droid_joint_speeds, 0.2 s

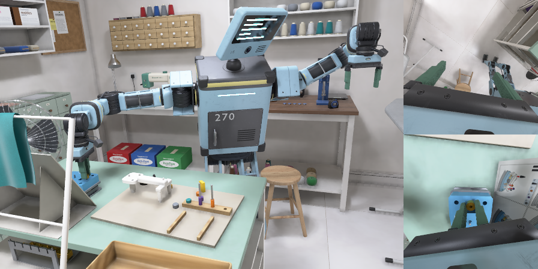R joints 88 86 -66 82 89 -90 -85, 403 -639 968, 1 0 -100, 99 -17 1, 19. L joints 40 113 9 107 120 -109 20, 315 485 1226, 0 0 -100, 0 -100 0, 110. Torso joints 449. Base. Camera 1521 -241 1460, -95 5 -31, 7 100 -5

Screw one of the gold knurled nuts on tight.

[-0.05, -0.01, -0.02, -0.02, 0.00, 0.07, -0.01, 1.00, -0.01, 0.00, 0.00, 0.00, 0.00, 0.00, 0.00, 0.00, 0.000, 0.000, 0.000, 0.00]
